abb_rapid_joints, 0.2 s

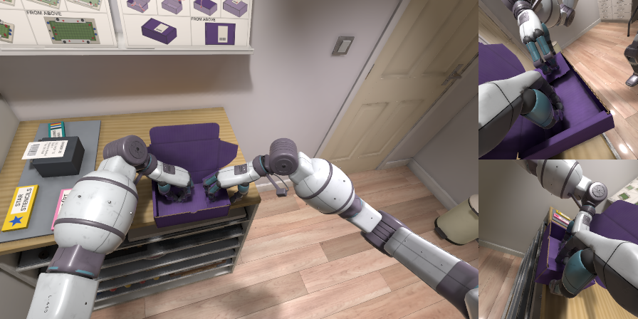R joints 61 30 -36 109 60 -73 -13, 690 -18 940, 9 14 -99, 48 86 17, 48, tips 21 26 152, 30 90 154, 6 98 154. L joints 86 32 -60 74 99 -83 -71, 778 113 901, 0 -1 -100, 24 97 -1, 0, tips 22 -52 151, 29 -70 153, 6 -73 153. Torso joints 467. Base. Camera 330 243 1630, 52 -42 -74, -50 -86 14
T_ROB_R: MoveAbsJ [61.4,29.7,-35.6,109.5,60.1,-73.1,-13.1], vmax, fine, tool0;
T_ROB_R: g_MoveTo 47.9;
T_ROB_R: Set_thumb [21.4,25.8,152.5];
T_ROB_R: Set_index [29.9,90.2,153.9];
T_ROB_R: Set_middle [6.4,98.1,153.6];
T_ROB_L: MoveAbsJ [86.2,32.3,-59.7,73.7,98.6,-82.9,-70.5], vmax, fine, tool0;
T_ROB_L: g_MoveTo 0.0;
T_ROB_L: Set_thumb [21.9,-52.1,150.8];
T_ROB_L: Set_index [29.4,-69.6,152.8];
T_ROB_L: Set_middle [6.0,-72.5,153.5];
Set_torso [467.5];
Set_base [0.0,0.0,0.0];

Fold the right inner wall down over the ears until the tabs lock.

T_ROB_R: MoveAbsJ [66.9,28.1,-38.2,101.0,67.6,-77.5,-23.1], vmax, fine, tool0;
T_ROB_R: g_MoveTo 43.5;
T_ROB_R: Set_thumb [21.4,28.8,152.5];
T_ROB_R: Set_index [29.9,87.2,153.9];
T_ROB_R: Set_middle [5.4,96.1,153.6];
T_ROB_L: MoveAbsJ [85.6,32.1,-60.1,72.8,98.0,-82.5,-71.6], vmax, fine, tool0;
T_ROB_L: g_MoveTo 10.0;
T_ROB_L: Set_thumb [21.0,-43.7,153.2];
T_ROB_L: Set_index [29.6,-73.5,154.5];
T_ROB_L: Set_middle [5.9,-73.6,154.1];
Set_torso [466.4];
